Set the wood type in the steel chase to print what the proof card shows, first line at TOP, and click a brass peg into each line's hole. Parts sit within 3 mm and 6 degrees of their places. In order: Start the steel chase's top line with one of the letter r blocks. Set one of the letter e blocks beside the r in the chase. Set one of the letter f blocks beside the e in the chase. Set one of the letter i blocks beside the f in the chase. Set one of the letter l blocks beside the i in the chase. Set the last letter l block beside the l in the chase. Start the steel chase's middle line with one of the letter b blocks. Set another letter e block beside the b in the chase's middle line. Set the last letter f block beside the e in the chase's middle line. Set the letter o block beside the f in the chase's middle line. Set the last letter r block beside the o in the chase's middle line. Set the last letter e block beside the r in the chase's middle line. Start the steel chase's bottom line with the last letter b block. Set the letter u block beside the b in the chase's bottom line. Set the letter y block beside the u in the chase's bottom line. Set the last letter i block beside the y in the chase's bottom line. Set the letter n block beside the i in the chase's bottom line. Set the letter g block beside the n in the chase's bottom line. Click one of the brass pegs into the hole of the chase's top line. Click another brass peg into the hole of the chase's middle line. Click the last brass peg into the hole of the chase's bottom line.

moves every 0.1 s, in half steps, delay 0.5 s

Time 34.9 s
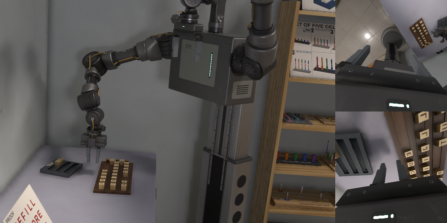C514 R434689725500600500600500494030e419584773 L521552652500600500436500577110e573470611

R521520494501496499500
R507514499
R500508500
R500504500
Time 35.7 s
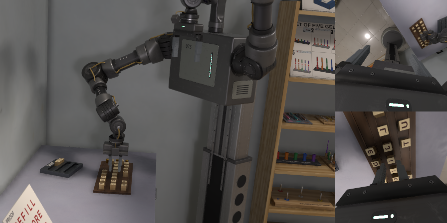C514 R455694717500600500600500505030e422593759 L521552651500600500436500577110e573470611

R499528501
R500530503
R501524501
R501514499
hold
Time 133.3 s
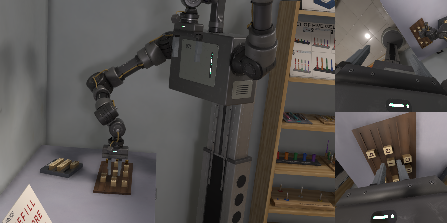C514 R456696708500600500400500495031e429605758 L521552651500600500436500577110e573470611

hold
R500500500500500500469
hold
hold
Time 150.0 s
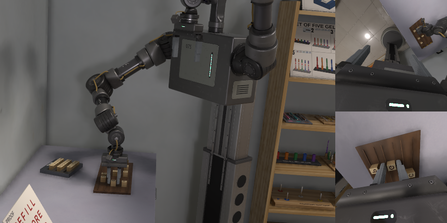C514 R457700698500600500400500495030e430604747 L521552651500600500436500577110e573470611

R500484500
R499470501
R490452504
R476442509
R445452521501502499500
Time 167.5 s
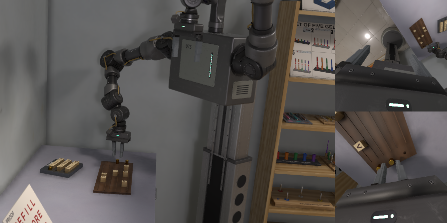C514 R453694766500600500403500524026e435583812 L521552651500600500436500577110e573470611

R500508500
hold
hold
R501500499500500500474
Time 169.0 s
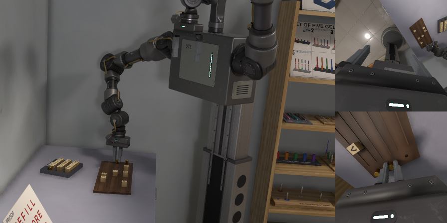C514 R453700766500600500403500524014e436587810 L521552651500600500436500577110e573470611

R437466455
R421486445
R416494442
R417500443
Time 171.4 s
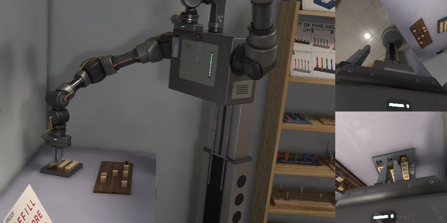C514 R389691722500600500403500524014e420588763 L521552652500600500436500577110e573470611

R500516500
R500532500
R503534503
R500524506
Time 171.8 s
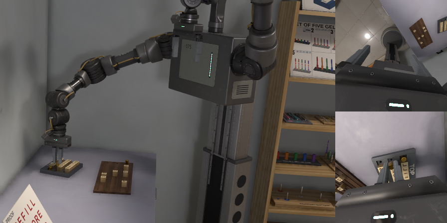C514 R389691722500600500403500524014e420588763 L521552651500600500436500577110e573470611

R500516506
R500510503
R501506499
R504504499
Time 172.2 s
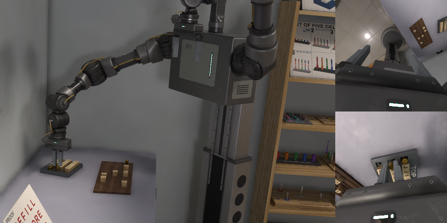C514 R389696722500600500403500524014e421591760 L521552651500600500436500577110e573470611

R501504499
hold
R501510499
R501514499
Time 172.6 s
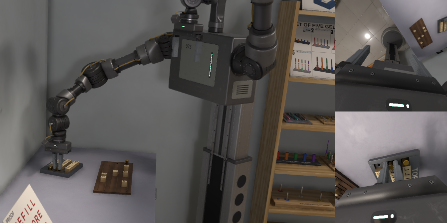C514 R389699723500600500403500524014e422592759 L521552651500600500436500577110e573470611

R501514499
hold
hold
R501512499
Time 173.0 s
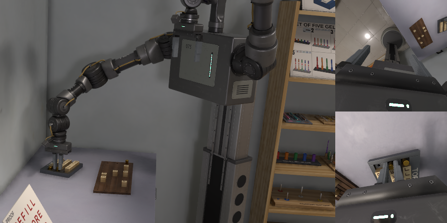C514 R389699723500600500403500524014e422593759 L521552651500600500436500577110e573470611

R501514499
R501516499
R501516499
hold
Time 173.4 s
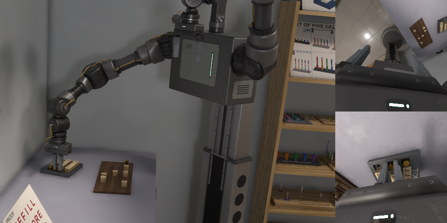C514 R389700723499600500403499524014e422593758 L521552651500600500436500577110e573470611

R501514499
R501508499
R501502499
R501498499
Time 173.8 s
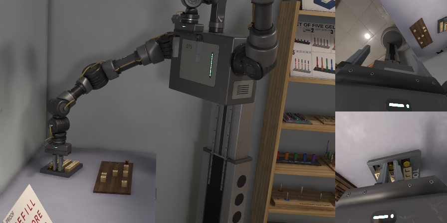C514 R389700723500600500403499524014e422594758 L521552651500600500436500577110e573470611

R501496499
hold
hold
R501498499
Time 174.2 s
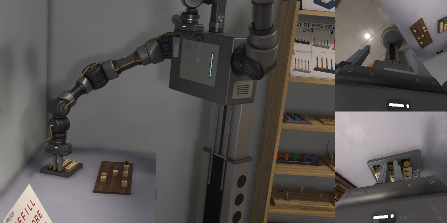C514 R389700723500600500403500524014e422593758 L521552651500600500436500577110e573470611

R501500499499500499514
R501500499499500499512
R501500499500500500500
hold
R500498500
R500486500
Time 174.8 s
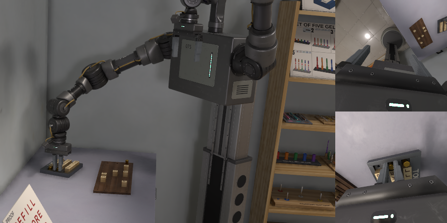C514 R389700723500600500403500524014e422593759 L521552651500600500436500577110e573470611

R503470503e488476519
R515454510e484464542
R533446521
R560458535
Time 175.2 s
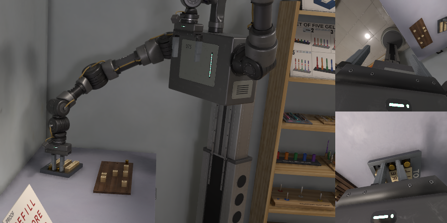C514 R390700722500600500403500524026e422593759 L521552651500600500436500577110e573470611

R580478548
R593494556
R596500556
R597500555
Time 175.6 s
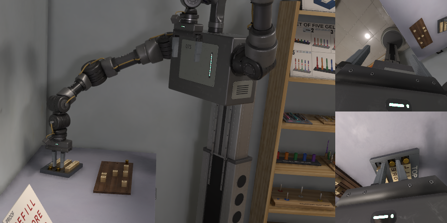C514 R392693724500600500403500524026e420587767 L520552651500600500436500577110e573470611

R594500554
R594500554e519490556
R596500556
R594500554
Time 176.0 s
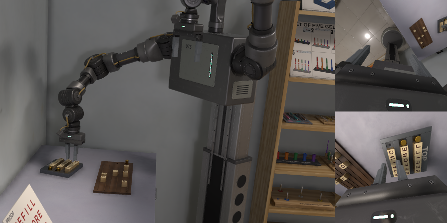C514 R408689734499600500403499524026e422585784 L521552652500600500436500577110e573470611

R596502556
R596502556
R596502556
R590502553
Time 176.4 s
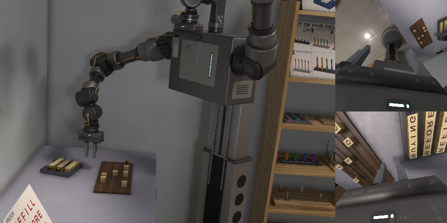C514 R428689745499600500403499524026e427584797 L521552651500600500436500577110e573470611

R584506550
R566516539
R542522524
R521520511
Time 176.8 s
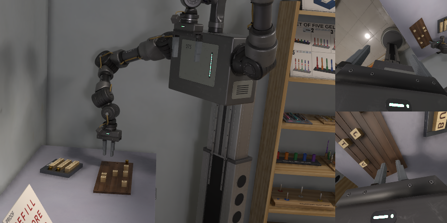C514 R448689757500600500403500524026e432583807 L521552651500600500436500577110e573470611

R507514502
R500508500
R500504500
hold
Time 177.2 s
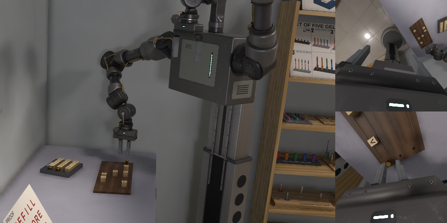C514 R463691766500600500403500524026e437585813 L521552652500600500436500577110e573470611

hold
R500514500e496504493
R501528501
R500528500
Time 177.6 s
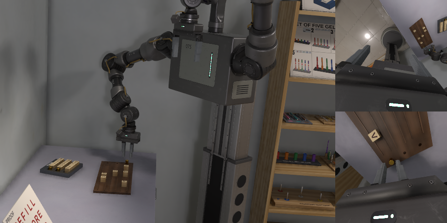C514 R465694767500600500403500524026e438586813 L521552651500600500436500577110e573470611

R500520500
R500512500
R501508501
hold
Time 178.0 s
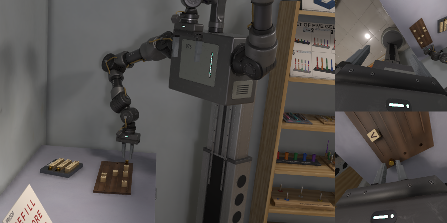C514 R465697767500600500403500524026e437587811 L521552651500600500436500577110e573469611

hold
hold
R500500500500500500474
hold
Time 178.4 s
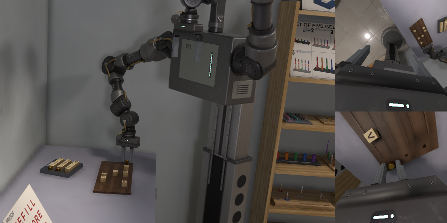C514 R465700767500600500403500524026e438589811 L521552651500600500436500577110e573470611

hold
hold
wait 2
R500492500
R500478500
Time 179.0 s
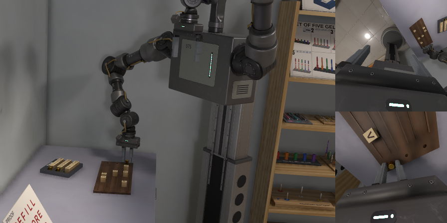C514 R465700767500600500403500524015e438589811 L521552651500600500436500577110e573470611

R497458497
R492438494
R474438481
R448456461
R426476446
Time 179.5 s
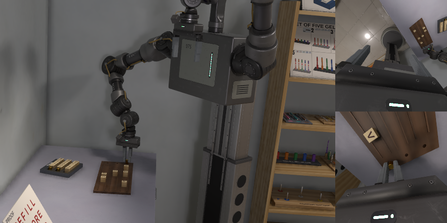C514 R465698767500600500403500524014e438588811 L521552651500600500436500577110e573470611

R413490439
R413498436
R413500436e468504445
R416500439
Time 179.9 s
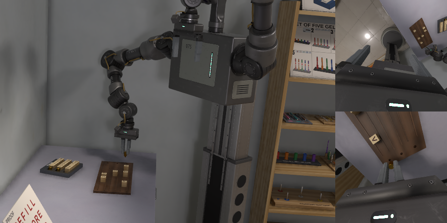C514 R460687763500600500403500524014e435582811 L521552652500600500436500577110e573469611

R413498439
R416498439
R415500437
R415500437
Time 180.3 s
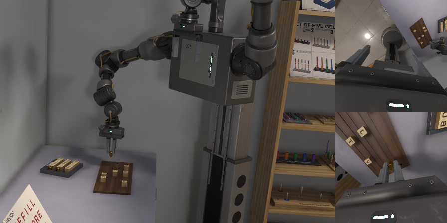C514 R442686750500600500403500524014e429583801 L520552651500600500436500577110e573470611

R413498439
R416500439e480500429
R417504440
R430510448
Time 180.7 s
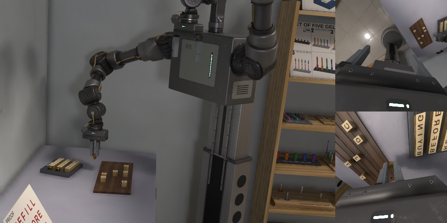C514 R424686737501600500403500524014e424584789 L521552651500600500436500577110e573470611

R450520464
R472522479
R489518494
R499510501
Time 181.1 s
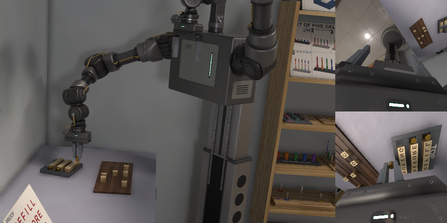C514 R406686725501600500403501524014e420585775 L521552651500600500436500577110e573470611

R501504501
hold
hold
R500518500
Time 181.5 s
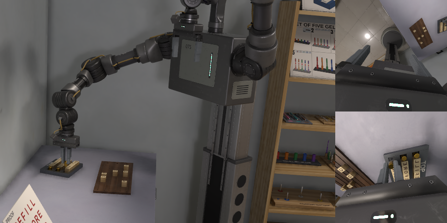C514 R399690719500600500403500524014e420588766 L520552651500600500436500577110e573470611

R501534504
R503536506
R500524508
R498516504
R501510501
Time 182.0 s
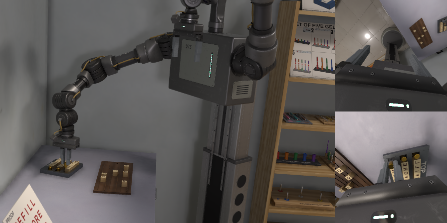C514 R399691719500600500403500524014e420589766 L521552651500600500436500577110e573470611

R503506500
R504504499
R501504499
R500506500
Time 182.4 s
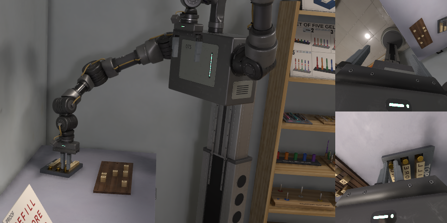C514 R399698721500600500403500524014e422592764 L521552651500600500436500577110e573470611

R500510500
R501516499
hold
hold
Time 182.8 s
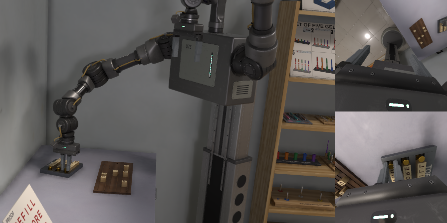C514 R399699721499600500403499524014e422593764 L521552651500600500436500577110e573470611

hold
hold
hold
hold
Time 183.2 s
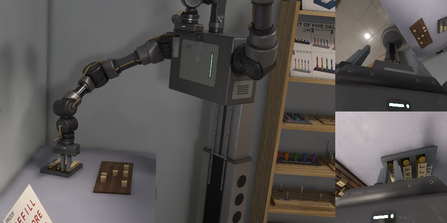C514 R399700721500600500403499524014e422593763 L521552651500600500436500577110e573470611

R501508499
R501510499
R501514499
R501516499
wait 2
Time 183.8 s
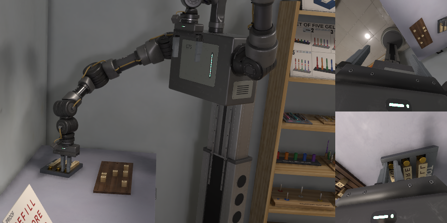C514 R399700721500600500403500524014e422593763 L521552651500600500436500577110e573470611

R501508499
R501502499
R501500499
R501498499
hold
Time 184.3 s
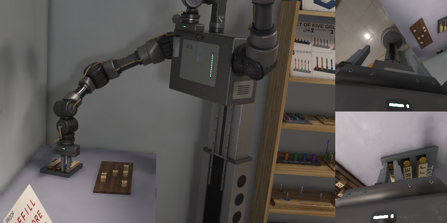C514 R399700721499600500403499524014e422594763 L521552651500600500436500577110e573470611

hold
hold
hold
R501500499500500500514
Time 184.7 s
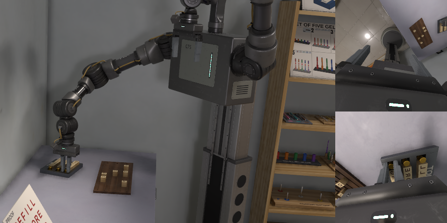C514 R399700721500600500403500524014e422593764 L520552651500600500436500577110e573470611

R501500499500500500512
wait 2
R499498501
R499486501
R500470500
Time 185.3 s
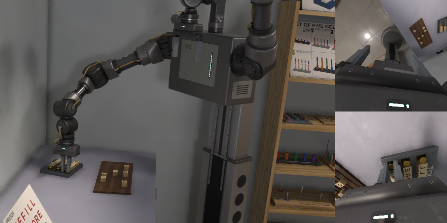C514 R399700721500600500403499524014e422594763 L521552651500600500436500577110e573470611

R500448500
R501432501499500499540
R501422501500500500540e483452526
R504422502500500500540
